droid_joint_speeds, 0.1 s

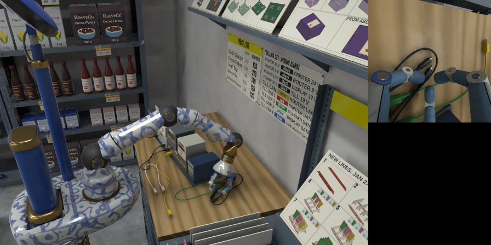R joints 1 63 -22 63 3 82 -156, 531 -161 890, -47 -16 -87, -69 67 26, 18, tips 0 -18 132, 14 8 132, -15 9 132. Torso joints 567. Base. Camera -29 -1042 1790, 37 80 -46, 90 -43 -2

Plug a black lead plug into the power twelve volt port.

[0.13, 0.39, -0.01, -0.61, -0.08, 0.49, -0.01, 0.86, 0.000, 0.000, 0.000, 0.000, 0.000, 0.000, 0.000, 0.000, 0.000, 0.000, 0.000, 0.000, 0.00]
